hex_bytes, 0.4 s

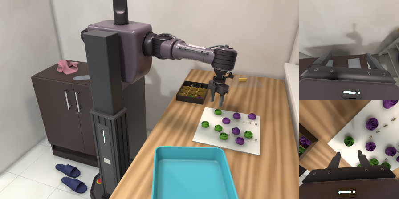R 371 712 1256, 0 100 0, 54 0 -84, 54. L -175 576 1886, 22 66 72, 88 18 -44, 110. Base. Camera 809, -1 48 88, 100 2 0

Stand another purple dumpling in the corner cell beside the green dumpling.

7DFC338FB7F98009C5812800800800800800800000800800800
